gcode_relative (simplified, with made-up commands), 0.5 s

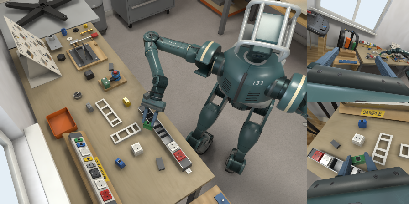R 448 -312 863, 71 12 -69, 15 -99 -1, 38. L 352 438 1037, 71 -70 -7, -69 -71 15, 110. Base. Camera 993 107 1893, -51 -36 -78, -56 83 -2

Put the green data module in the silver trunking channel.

T1 G91 G1 X-31.6 Y-26.0 Z6.6 A-0.2 B-0.2 C20.4 S31.8
